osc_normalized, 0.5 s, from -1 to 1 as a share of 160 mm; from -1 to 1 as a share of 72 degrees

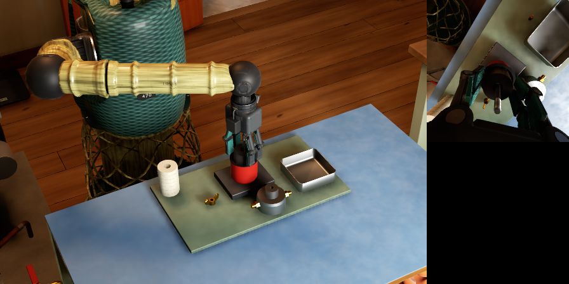R 716 145 977, -1 0 -100, 88 48 -1, 61. Camera 2065 -344 2171, -74 22 -63, 31 95 -3

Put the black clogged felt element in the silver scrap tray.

[0.005, 0.002, -0.004, -0.001, 0.002, -0.001, 0.20]
